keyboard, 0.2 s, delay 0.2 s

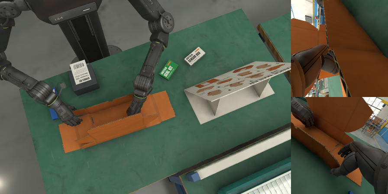R -316 1080 256, 33 94 7, 48 -10 -87, 50, tips 13 8 105, 18 71 105, 3 70 105, -10 72 102, -23 73 92. L -35 1113 245, 32 84 -43, 80 0 60, 0, tips 13 -32 103, 17 -42 104, 4 -42 103, -10 -42 101, -23 -47 91. Base. Camera 1927, 0 95 30, 100 0 0

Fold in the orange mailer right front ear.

R> d21 s19
